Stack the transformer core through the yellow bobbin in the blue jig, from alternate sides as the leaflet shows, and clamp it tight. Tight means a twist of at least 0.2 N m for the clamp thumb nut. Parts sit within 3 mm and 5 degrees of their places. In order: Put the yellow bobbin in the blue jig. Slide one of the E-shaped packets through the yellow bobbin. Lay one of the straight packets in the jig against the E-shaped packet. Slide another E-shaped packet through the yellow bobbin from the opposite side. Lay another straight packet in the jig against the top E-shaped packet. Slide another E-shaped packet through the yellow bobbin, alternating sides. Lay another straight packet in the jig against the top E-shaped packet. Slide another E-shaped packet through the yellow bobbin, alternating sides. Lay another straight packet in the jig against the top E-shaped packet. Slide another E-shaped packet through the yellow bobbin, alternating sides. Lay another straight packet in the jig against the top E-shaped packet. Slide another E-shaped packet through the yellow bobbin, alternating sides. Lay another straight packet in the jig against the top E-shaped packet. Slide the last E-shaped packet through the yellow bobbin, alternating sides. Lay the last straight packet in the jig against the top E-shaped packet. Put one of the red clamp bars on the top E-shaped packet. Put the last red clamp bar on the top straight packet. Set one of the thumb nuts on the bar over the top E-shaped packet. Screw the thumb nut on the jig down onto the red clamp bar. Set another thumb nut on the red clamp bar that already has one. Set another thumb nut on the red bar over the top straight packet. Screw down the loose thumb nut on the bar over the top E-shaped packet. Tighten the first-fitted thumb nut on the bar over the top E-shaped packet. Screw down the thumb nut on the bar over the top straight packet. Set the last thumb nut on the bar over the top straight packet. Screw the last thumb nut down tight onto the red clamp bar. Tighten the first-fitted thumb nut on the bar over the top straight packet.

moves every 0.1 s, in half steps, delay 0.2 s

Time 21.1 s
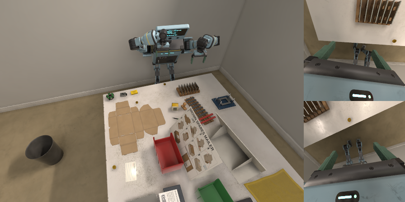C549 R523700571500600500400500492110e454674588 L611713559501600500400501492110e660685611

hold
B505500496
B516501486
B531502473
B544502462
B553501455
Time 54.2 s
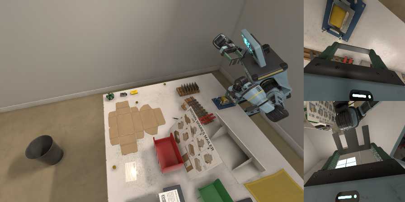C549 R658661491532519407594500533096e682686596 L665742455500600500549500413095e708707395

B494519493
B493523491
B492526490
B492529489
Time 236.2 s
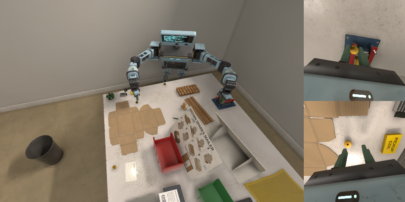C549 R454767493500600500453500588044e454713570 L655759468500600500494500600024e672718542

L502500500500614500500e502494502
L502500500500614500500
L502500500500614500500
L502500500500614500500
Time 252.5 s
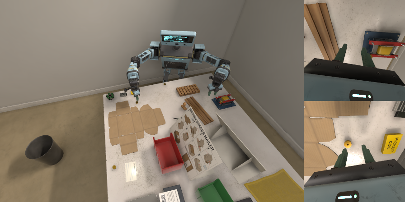C549 R454767493500600500453500588044e454714570 L630746481504600506599496511044e668710540

L392520564502476498500
L396518565500476498500e465498484
L398518569500476498500e457498482
L400516571500476498500e451498481
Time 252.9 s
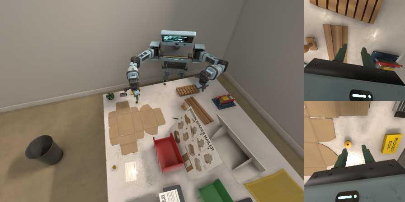C549 R454767493500600500453500588044e454714570 L610749493506599508596492527044e662711537

L400520573500474498500e445500481
L402518573498474498500e443500483
L406518575498476498500e439498485
L406516577496476500500
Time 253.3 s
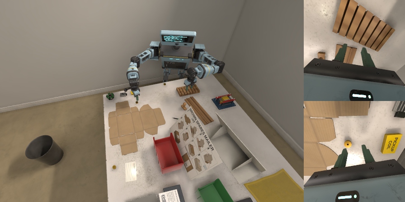C549 R454767493500600500453500588044e454713570 L585754510506599508588490546044e651710534

L406518579496474502500
L408518579496474502500
L408516579496474502500e416492498
L408518581496474502500e414494501
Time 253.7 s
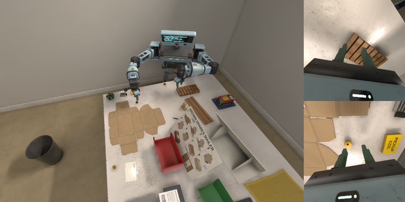C549 R454767493500600500453500588044e454713570 L564758527506600506578492562044e636710530

L412518579496474504500e416498506
L416520580494474506500e415508510
L428516568494478506500e425512512
L443518555498482504500
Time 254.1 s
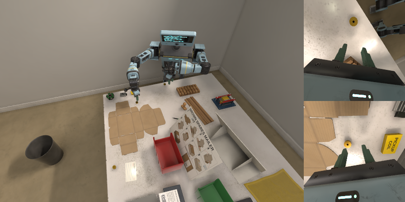C549 R454767493500600501453499588044e453714570 L543762545503600503564495577044e617709531

L464516536500488502500
L483510517498494502500
L494506506
hold
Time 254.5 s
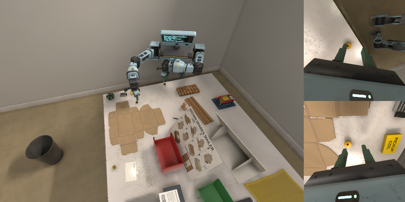C549 R454767493500600500453500588044e454713570 L531766557501600500553499585044e604711533

hold
hold
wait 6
L500502500
hold
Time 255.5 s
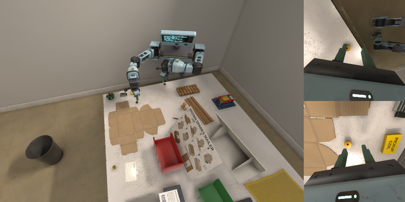C549 R454767493500600500453500588044e454713570 L530767557500600500552500585044e603712533

hold
hold
R500504496 L502504494
R501508490 L503508488
R503516482 L503514478
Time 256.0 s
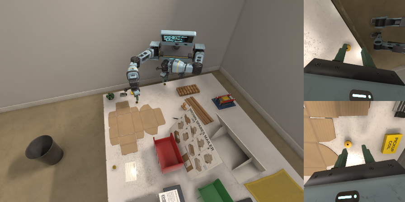C549 R454767493500600500453500588044e454713570 L530767557500600500552500585044e603712533

R505522478 L503520472
R503526480 L503524474
R501528484500500500492 L501524478500500500492
R501524490 L501522488
